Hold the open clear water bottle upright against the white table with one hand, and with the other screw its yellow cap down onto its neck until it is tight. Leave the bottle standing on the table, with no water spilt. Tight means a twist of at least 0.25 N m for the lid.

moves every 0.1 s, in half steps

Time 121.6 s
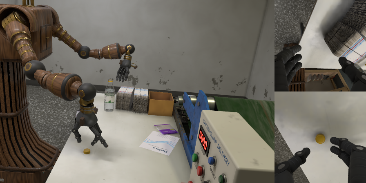C519 R455652505500600500597500477046t500467645i523531646m500531647r477603629e383587552 L484634707486590460542468415086t500553645i523449647m500449647r477449647e408595731

R500538500
R500544500
R501542498
R501534498
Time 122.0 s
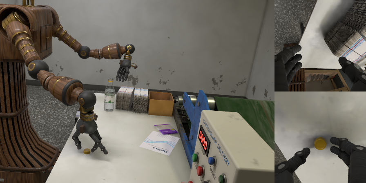C519 R455661505500600500597500478046t500467645i523531646m500531647r477603629e387586554 L484634707486590460542468415086t500553645i523449647m500449647r477449647e408595731

R498524499
R500514500
R497512501
hold
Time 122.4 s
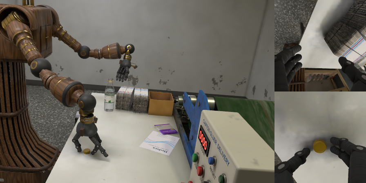C519 R455663505500600500597500478046t500467645i523531646m500531646r477603629e389585555 L484634708486590459542468415086t500553645i523449647m500449647r477449647e408595731

Ri500500501
hold
hold
R499506502m500501501
R498500504
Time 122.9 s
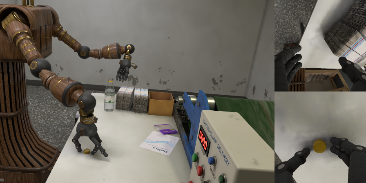C519 R455663505500600500597500478046t500467645i523531646m500531646r477603629e389585555 L484634707486590459542468415086t500553645i523449647m500449647r477449647e408595731

R500498504t500500501
R498498504
hold
hold
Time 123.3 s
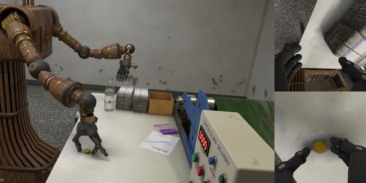C519 R455663506500600500597500478047t500467645i523531647m500532647r477603629e387587555 L484634707486590459542468415086t500553645i523449647m500449647r477449647e408595731

hold
Rm500499500
Rt500506499i500494499m500494499
hold
Rt500506500i500494500m500494500
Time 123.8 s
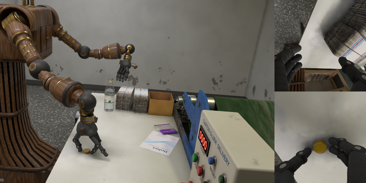C519 R455663506500600500597500478038t500471645i523527646m500527646r477603629e387587555 L484634707486590460542468415086t500553645i523449647m500449647r477449647e408595731

Rt500505500i500495500m500495500
Rt500505500i500496500m500496500
Rt500505500i500495500m500495500
Rt500505500i500495500m500495500
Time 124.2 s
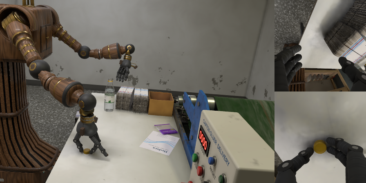C519 R455663506500600500597500478028t500476645i523522647m500522647r477603629e387587555 L484634707486590460542468415086t500553645i523449647m500449647r477449647e408595731

Rt500505500i500495500m500495500
Rt500501500i500495500m500500499
Ri500495500
Rt500499499i500495500m500500499
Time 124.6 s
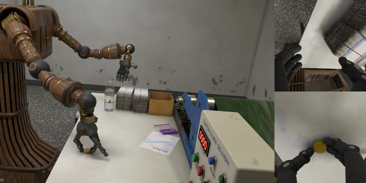C519 R455663506500600500597500478028t500477645i523517647m500522646r477603629e387587555 L484634707486590460542468415086t500553645i523449647m500449647r477449647e408595731

Ri500498500
Rt500505499i500499499m500498500r500499501
Rt500509498i500497498m500495499r500495504
Rt500508499i500498499m500497500r500494505
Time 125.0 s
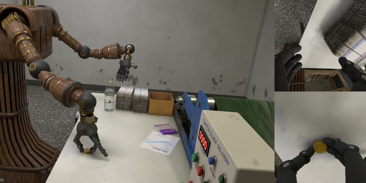C519 R455663506500600500597500478026t500479645i523516646m500522646r477600631e387587555 L484634707486590460542468415086t500553645i523449647m500449647r477449647e408595731

Rt500506498i500496499m500496499r500494505
Rm500495499r500494505
Ri500495498r500494505
Rr500493505
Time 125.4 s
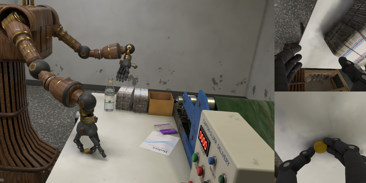C519 R455663506500600500597500478025t500479645i523516646m500522646r477594637e387587555 L484634707486590460542468415086t500553645i523449647m500449647r477449647e408595731

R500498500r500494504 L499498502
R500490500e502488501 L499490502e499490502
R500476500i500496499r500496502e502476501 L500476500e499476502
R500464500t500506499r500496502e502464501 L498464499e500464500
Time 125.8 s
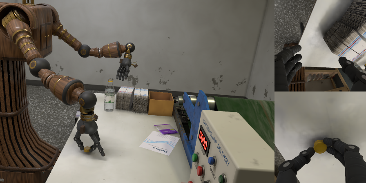C519 R456659506500600500597500478025t500479645i523516646m500522646r477587641e388584555 L484630707486590459542468415086t500553645i523449647m500449647r477449647e408592731

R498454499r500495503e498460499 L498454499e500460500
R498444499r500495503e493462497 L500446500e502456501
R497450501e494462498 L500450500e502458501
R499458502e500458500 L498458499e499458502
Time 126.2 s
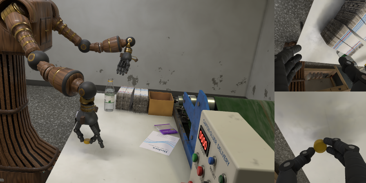C519 R455648505500600500597500478023t500480645i523515646m500520646r477582644e387576555 L484620707486590459542468415086t500553645i523449647m500449647r477449647e408583731

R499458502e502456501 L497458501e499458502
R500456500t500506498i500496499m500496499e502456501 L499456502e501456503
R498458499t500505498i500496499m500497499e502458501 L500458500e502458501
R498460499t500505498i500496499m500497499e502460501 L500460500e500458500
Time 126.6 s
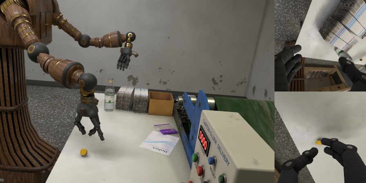C519 R455639506500600500597500478012t500487643i523510645m500516645r477582644e387566555 L484610707486590459542468415086t500553645i523449647m500449647r477449647e408574731

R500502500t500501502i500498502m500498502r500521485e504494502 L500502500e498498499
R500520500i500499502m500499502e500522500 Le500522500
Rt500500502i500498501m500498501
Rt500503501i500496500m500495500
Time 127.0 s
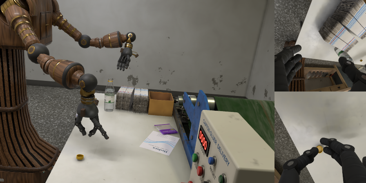C519 R456641505500600500597500478009t500487645i523508646m500514647r477601630e387567555 L485612707486590460542468415086t500553645i523449647m500449647r477449647e408574731

Rt500504500i500495500m500495500
Rt500504500m500495500
Rt500505500m500495500
Rt500497500i500506500m500501500
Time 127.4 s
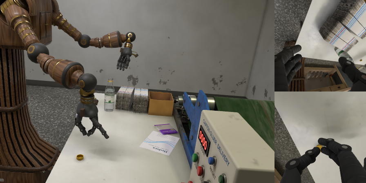C519 R455641506500600500597500478000t500492645i523504647m500508647r477602629e387566555 L484612707486590459542468415086t500553645i523449647m500449647r477449647e408574731

R497492492500502500500t500488500i500515500m500510500 L500496500
R491480481500506500500t500479500i500519500m500519500 L500488500
R484470472500510500500t500479500i500521500m500520500 L502480501
R483466467500512500500i500515500 L502476501
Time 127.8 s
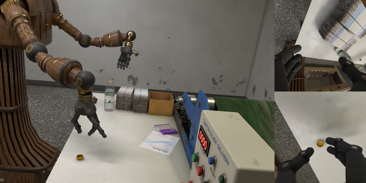C519 R453636501500600500596500472035t500473645i523524647m500526647r477602629e386565553 L485609707486590459542468415086t500553645i523449647m500449647r477449647e409573731

R482464464500514500500 L502478501
R484464465500514500500 L504480500
R487468469500510500500i500502500 L503482499
R488476476500508500500 L500486500
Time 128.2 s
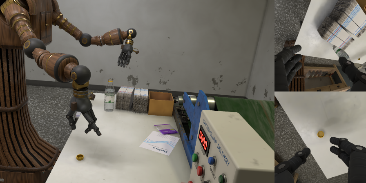C519 R450629494500600500593500464045t500468645i523530647m500531647r477602629e385560549 L485605707486590460542468415086t500553645i523449647m500449647r477449647e410572731

R492486488 L500492500
R495494496
hold
hold
hold
